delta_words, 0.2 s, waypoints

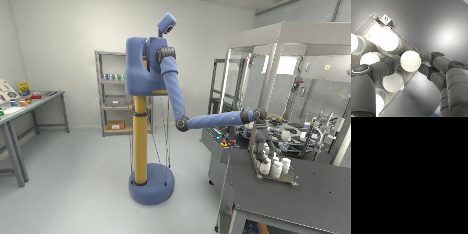R 564 498 801, 17 90 -39, -92 1 -39, 34, tips 0 -28 177, 15 28 178, -15 28 178. Base. Camera 614, 2 32 95, 100 -6 0

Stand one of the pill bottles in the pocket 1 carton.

R up 38 tipaway 0 close 15t500510497i500492498m500492498 B500500500
